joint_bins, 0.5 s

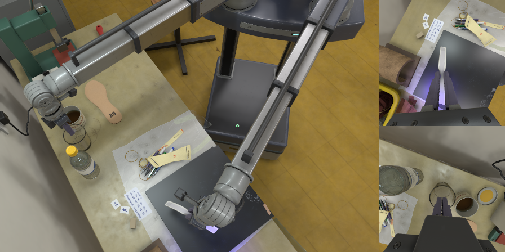R joints 39 196 184 0 -90 -8, 660 -656 126, 0 0 -100, -51 -86 0, 2. L joints -19 231 238 18 -88 96, 854 -190 137, -7 -29 -95, -97 23 0, 9. Torso joints 626. Camera 1017 -154 1077, -43 -10 -90, -20 98 -1

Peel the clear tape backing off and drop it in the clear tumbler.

128 128 128 128 128 128 88 128 128 128 128 128 128 29 128
